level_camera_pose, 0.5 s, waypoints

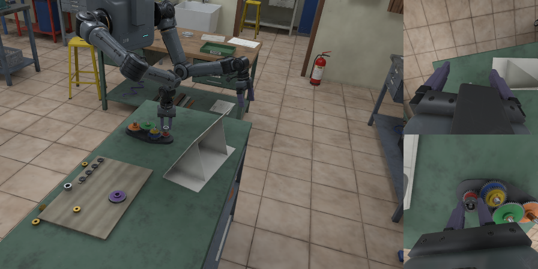R -116 946 1535, 0 100 0, -99 0 -16, 31. L 312 804 1622, 27 94 -21, -61 0 -79, 94. Base. Camera 1031, 4 54 84, 100 -8 0
R471736634500600500401500484031 L578701656527594479439500421094 B500500500

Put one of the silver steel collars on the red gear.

R471740634500600500401500484000
